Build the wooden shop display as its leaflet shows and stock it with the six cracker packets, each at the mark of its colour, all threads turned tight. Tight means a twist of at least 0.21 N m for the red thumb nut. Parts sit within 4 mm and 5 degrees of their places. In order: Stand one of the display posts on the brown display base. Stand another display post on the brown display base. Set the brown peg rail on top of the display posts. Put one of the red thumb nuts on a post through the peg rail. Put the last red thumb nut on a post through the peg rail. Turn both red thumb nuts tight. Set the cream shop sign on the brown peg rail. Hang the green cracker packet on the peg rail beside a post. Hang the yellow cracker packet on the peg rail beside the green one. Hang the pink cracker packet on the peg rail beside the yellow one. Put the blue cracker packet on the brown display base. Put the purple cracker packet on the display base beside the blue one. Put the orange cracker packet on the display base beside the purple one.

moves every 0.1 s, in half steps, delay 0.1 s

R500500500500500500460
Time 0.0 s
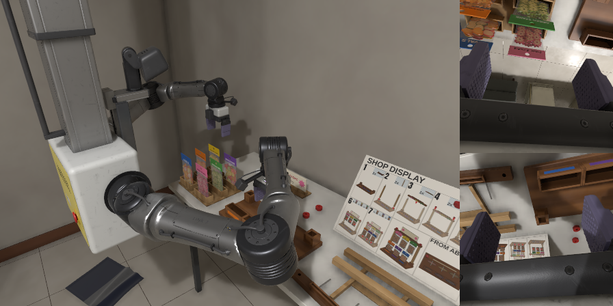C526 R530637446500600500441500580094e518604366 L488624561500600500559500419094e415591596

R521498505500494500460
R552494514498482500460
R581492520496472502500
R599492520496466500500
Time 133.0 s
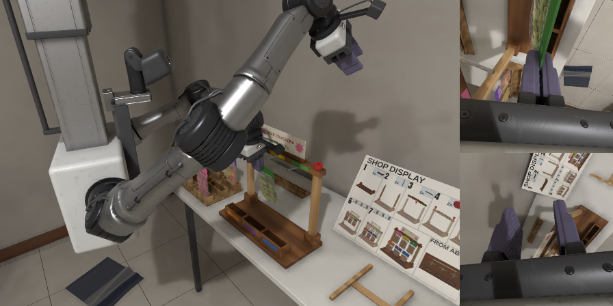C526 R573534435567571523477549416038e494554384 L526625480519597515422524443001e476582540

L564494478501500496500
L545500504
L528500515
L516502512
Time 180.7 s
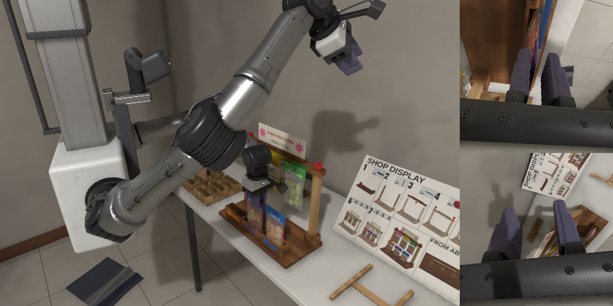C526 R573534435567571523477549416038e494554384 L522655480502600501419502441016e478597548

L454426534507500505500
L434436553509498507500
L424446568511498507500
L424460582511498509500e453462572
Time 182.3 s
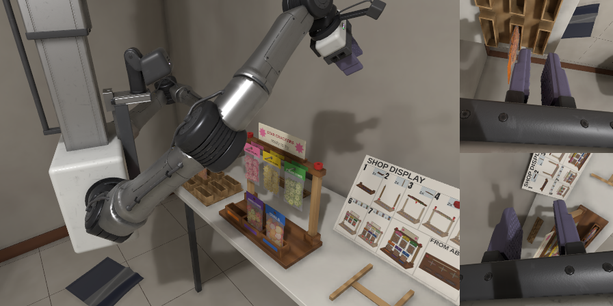C526 R573534435567571523477549416038e494554384 L478641550487597521420502441016e433587600

L461532608507500507500e420534540
L463532603507500507500e422532534
L466530599507500507500
L472526580507500505500
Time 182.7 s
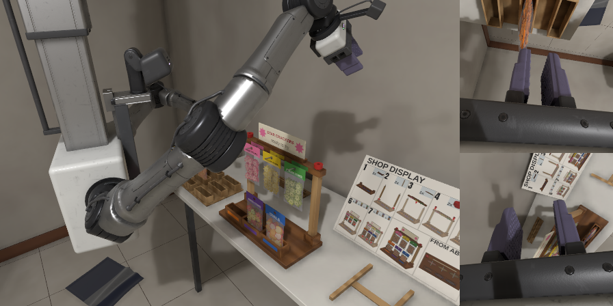C526 R573534435567571523477549416038e494554384 L469648574482595525419500441016e412596611

L481520557505500505500
L490512533
L494508519
L497504508
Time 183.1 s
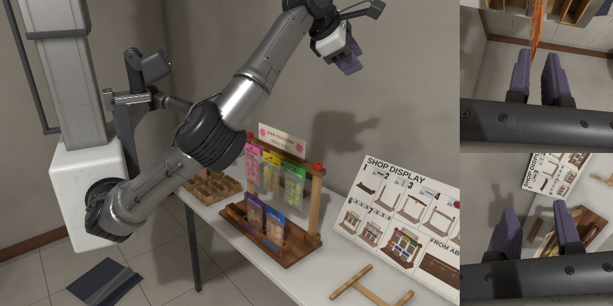C526 R573534435567571523477549416038e494554384 L466651582480594527419500441016e406599612

hold
hold
hold
L497520506500502500500
L492540513
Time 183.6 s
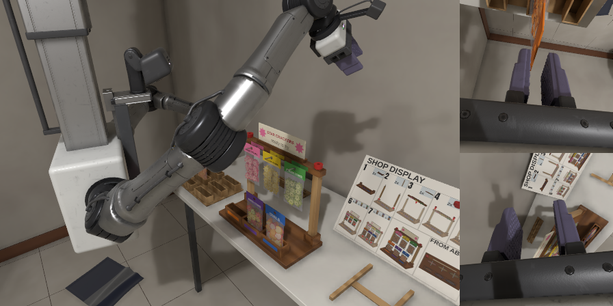C526 R573534435567571523477549416038e494554384 L466651583480594527419500441016e406599612

L490546515
L491538511
L495526507
L497518504502500500500
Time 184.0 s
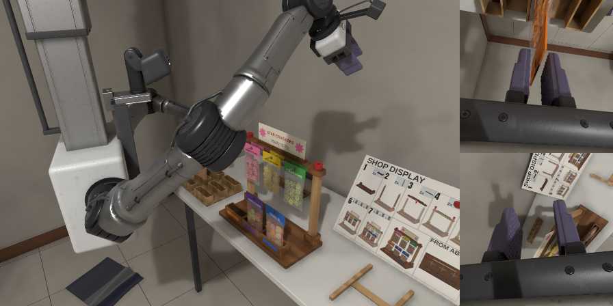C526 R573534435567571523477549416038e494554384 L464659585480594527419500441016e404603613

hold
hold
hold
L500500500500500500484
hold
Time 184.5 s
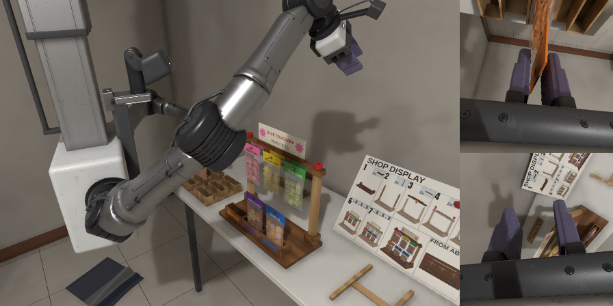C526 R573534435567571523477549416038e494554384 L464661586480594528419500441016e404604614

hold
hold
hold
hold
L500496500
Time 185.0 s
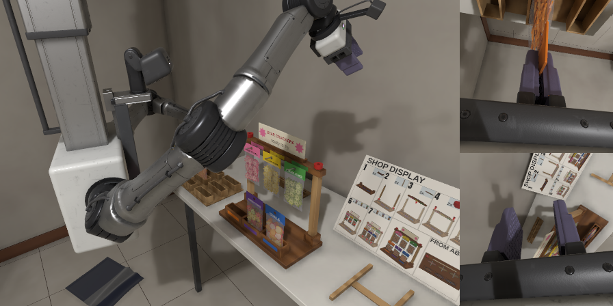C526 R573534435567571523477549416038e494554384 L464661586480594528419500441002e404604614

L500472500
L500444498
L503426490500500498500e496468497
L505424475498498496500
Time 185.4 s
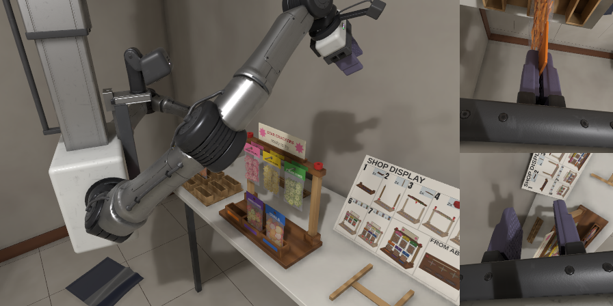C526 R573534435567571523477549416038e494554384 L464652585480594528419500441002e403601613

L515428446497498494500
L522438421497498494500
L530452403499498494500
L534462399e582452465
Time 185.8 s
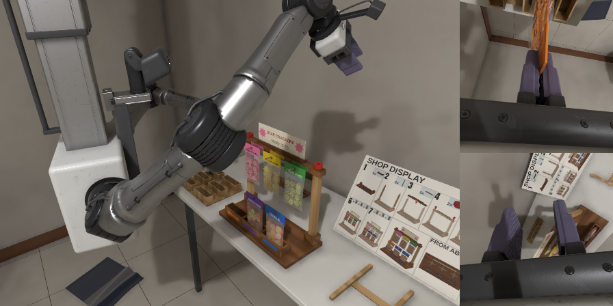C526 R573534435567571523477549416038e494554384 L468639571484595527420503440002e412593610

L536472399500500496500e584450459
L537476397
L539482396
L541486396500498498500
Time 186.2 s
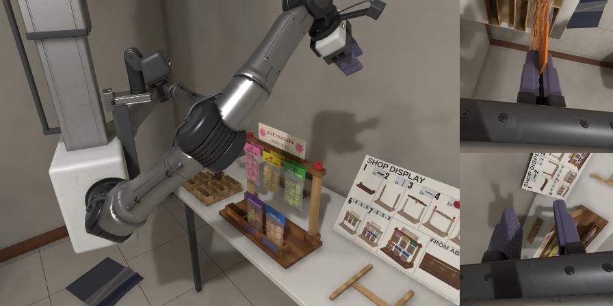C526 R573534435567571523477549416038e494554384 L475634550486595527420505440002e430584600

L546492398e590470432
L546496398e589474424
L548502399502500500500e587480421
L550508401e582490417
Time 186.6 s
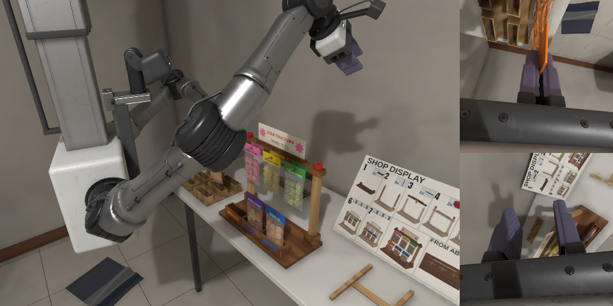C526 R573534435567571523477549416038e494554384 L484633529486595528421506440002e448579585

L554516404502502502500e580500413
L557522410e574508414
L561534424502502504500e568520419
L559544438502502504500e557526428
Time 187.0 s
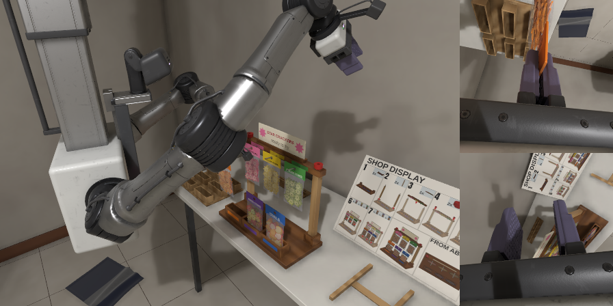C526 R573534435567571523477549416038e494554384 L496637510484594529420505440002e464580567

L544544462
L528538482500500502500
L512530499
L504520503
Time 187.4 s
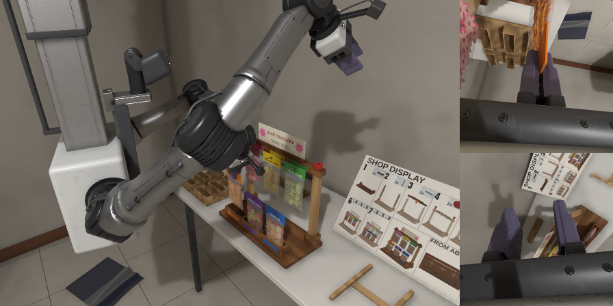C526 R573534435567571523477549416038e494554384 L502645505482594530420504441002e470585560

L500510502
hold
L500500500
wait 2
L500504500
L500508500
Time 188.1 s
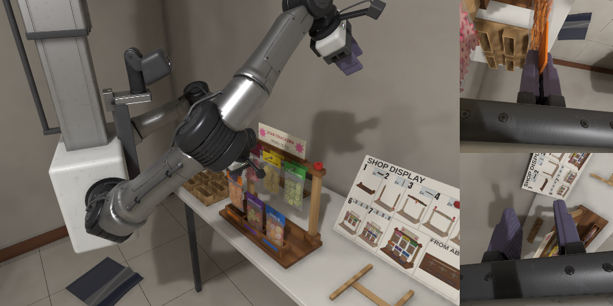C526 R573534435567571523477549416038e494554384 L502646505483594530420504441002e470586560

L500512500502502500500
L502512500
L502512500
L500512500
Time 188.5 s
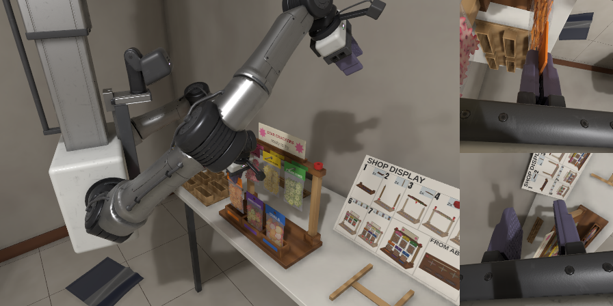C526 R573534435567571523477549416038e494554384 L502649505483594531419505441002e471587560

L500512502
L500512502498500502500
L502512500
L500512500
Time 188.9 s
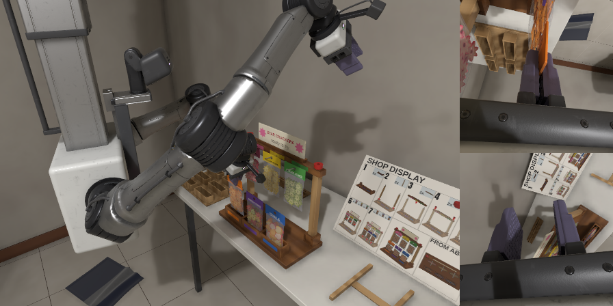C526 R573534435567571523477549416038e494554384 L502651505482594530419504441002e471589560

L500512500
L500512502
L502512502
L502512500
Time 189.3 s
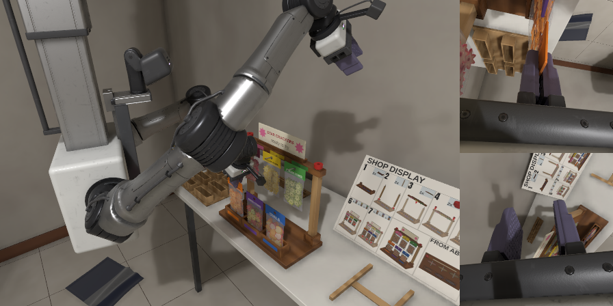C526 R573534435567571523477549416038e494554384 L502654505482594530419503441002e472590560

L502512500498500502500
L500512500
L500512502
L500512500
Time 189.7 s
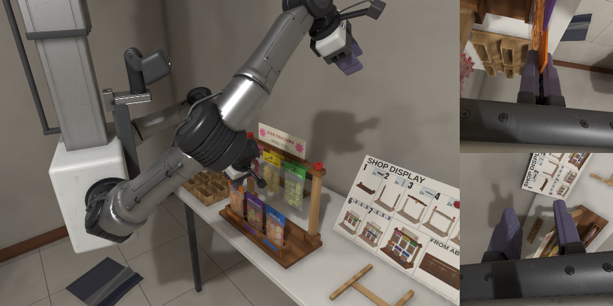C526 R573534435567571523477549416038e494554384 L503656505481594530419502441002e472592561

L500512500
L502510500
L502508500
L500504500
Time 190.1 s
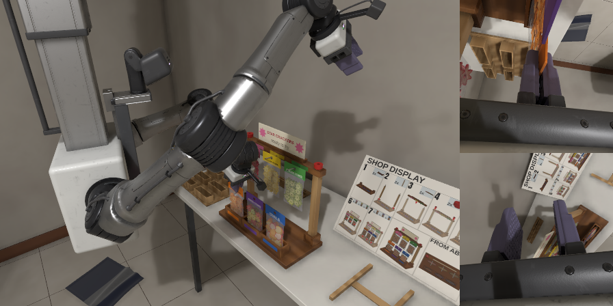C526 R573534435567571523477549416038e494554384 L503659506481594530419502441002e473594560

hold
hold
L500500500500500502528
hold
hold
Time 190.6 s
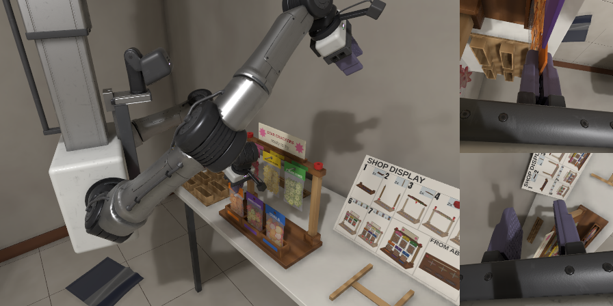C526 R573534435567571523477549416038e494554384 L503659506481594530419502441003e473594560

hold
hold
hold
L500496500
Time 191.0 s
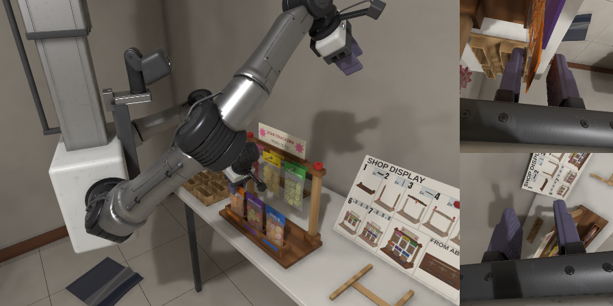C526 R573534435567571523477549416038e494554384 L503659506480593530419502441030e473594560

L505478493
L508454485e498470486
L502440469496500499500e496462484
L489438457489500495500
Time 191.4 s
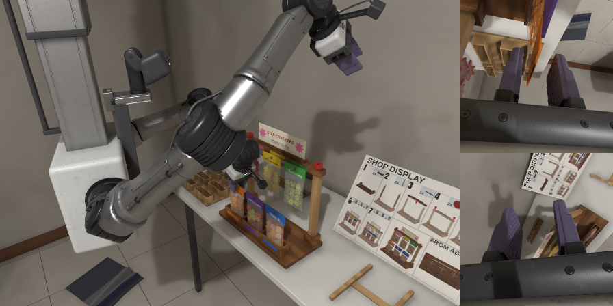C526 R573534435567571523477549416038e494554384 L504653504481594529419502441030e472589558

R500500500 L463458444481500490500
L437478433474500487500
L421498431474500483500
L417508436474500483500e492494513
